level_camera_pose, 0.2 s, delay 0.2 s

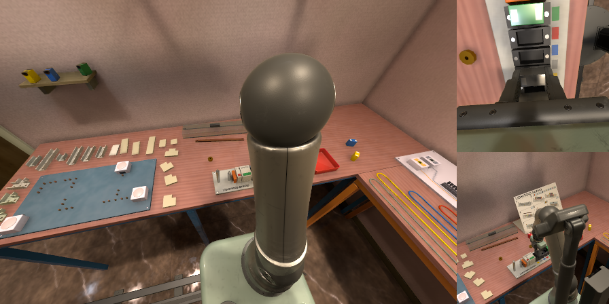R 141 576 402, 2 100 1, 21 0 -98, 35. Base. Head -12 49. Camera 632, 0 75 66, 100 0 0
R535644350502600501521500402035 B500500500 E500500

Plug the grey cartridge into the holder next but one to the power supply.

R535644350501600500521500402046
